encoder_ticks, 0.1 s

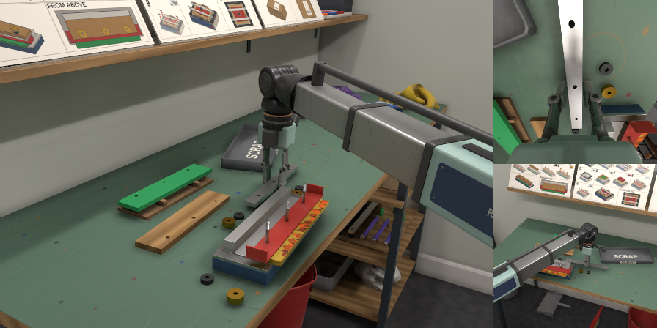R joints 30 95 151 151 0 -95 -125, 707 -379 28, 0 0 -100, -100 -8 0, 26. Torso joints 495. Base. Camera 235 565 469, 47 -81 -36, -86 -51 3
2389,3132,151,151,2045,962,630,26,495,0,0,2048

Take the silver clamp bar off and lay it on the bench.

2389,3123,150,150,2045,973,631,17,496,0,0,2048
